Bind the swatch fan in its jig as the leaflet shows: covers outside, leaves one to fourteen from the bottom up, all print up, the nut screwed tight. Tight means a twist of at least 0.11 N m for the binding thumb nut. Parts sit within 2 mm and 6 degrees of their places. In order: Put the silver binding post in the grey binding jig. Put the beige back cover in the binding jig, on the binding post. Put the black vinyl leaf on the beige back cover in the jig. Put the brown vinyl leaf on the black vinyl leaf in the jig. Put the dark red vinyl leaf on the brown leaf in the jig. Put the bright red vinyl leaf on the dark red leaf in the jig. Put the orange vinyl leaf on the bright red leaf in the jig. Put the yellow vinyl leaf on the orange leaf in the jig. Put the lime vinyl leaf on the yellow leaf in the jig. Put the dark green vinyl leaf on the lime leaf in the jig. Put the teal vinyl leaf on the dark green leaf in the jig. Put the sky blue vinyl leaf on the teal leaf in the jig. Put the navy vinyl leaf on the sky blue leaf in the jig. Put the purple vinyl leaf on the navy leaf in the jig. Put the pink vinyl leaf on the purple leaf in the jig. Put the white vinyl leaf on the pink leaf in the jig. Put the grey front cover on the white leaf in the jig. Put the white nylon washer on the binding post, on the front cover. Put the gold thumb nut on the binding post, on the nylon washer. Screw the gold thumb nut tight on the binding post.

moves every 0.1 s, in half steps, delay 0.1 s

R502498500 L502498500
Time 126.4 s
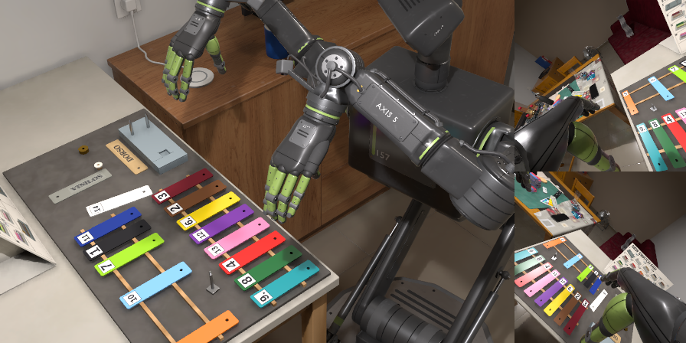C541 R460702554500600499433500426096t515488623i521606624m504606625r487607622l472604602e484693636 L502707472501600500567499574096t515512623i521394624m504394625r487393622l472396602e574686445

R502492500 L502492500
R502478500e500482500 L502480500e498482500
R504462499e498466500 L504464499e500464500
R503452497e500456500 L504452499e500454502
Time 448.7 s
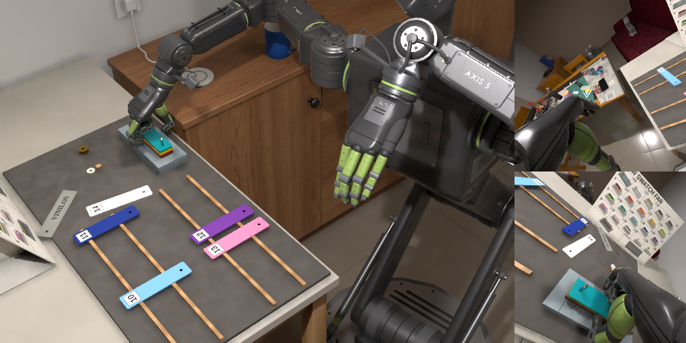C541 R420767592500600500418500443031t515515607i516579607m506544573r490541563l478540557e498711652 L530693465500600500567499574096t515512623i521394624m504394625r487393622l472396602e605665438

hold
Rr500499501l501500501
Rr500499501
hold
Rr500500501l500499501
R502494500
R502488500
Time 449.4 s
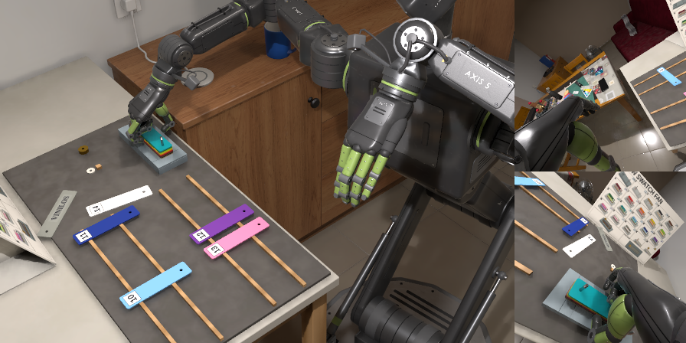C541 R420767592500600500418500443031t515515607i516579607m506543574r490540566l479539559e499711652 L530693465500600500567499574096t515512623i521394624m504394625r487393622l472396602e605665438

R502474491500498502500
R504458476500492502500e491504496
R508446457502482500500e480504493
R509438438502474500500e463502485
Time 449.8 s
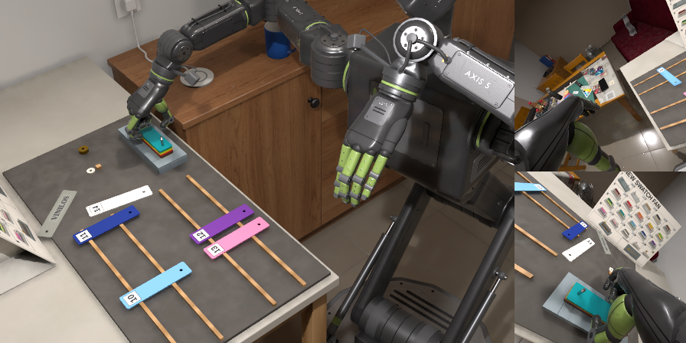C541 R420760589500600500421500439031t515515607i516579607m506543574r490540566l478539560e497711651 L530693465500600500567499574096t515512623i521394624m504394625r487393622l472396602e605665438

R510442423500468500500e450500475
R512456417500466498500e448500474
R514472416500464498500
R513486414500464500500
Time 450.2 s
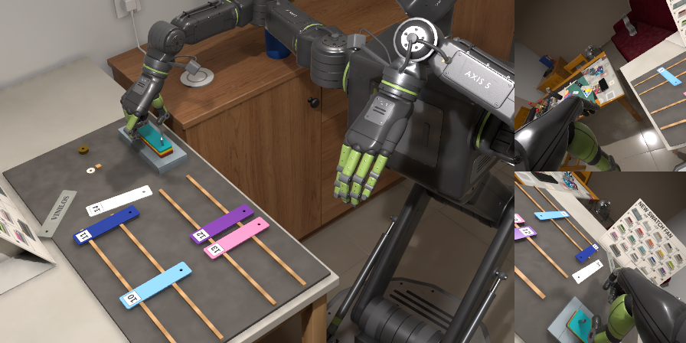C541 R423750573500600501437500422031t515515607i516579607m506543574r490540566l478539560e486711646 L530693465500600500567499574096t515512623i521394624m504394625r487393622l472396602e605665438

R513494414500464500500
R513498414500464500500
R513498414498464500500
R515498414498464500500
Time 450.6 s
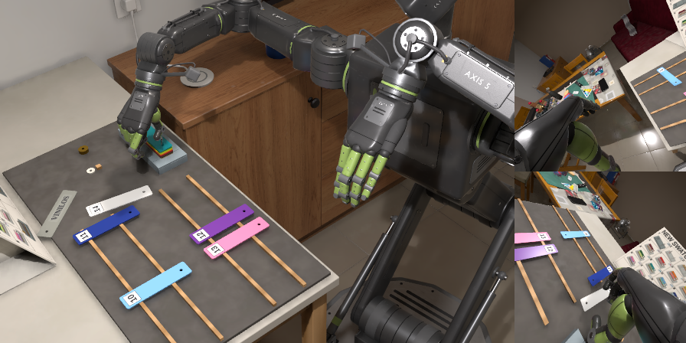C541 R425749554500600501461501408031t515515607i516579607m506543574r490540566l478539560e473710636 L530693465500600500567499574096t515512623i521394624m504394625r487393622l472396602e605665438

R516498416500464500500
R516498416500462500500
R513500414500462500500
R513502414500464500500
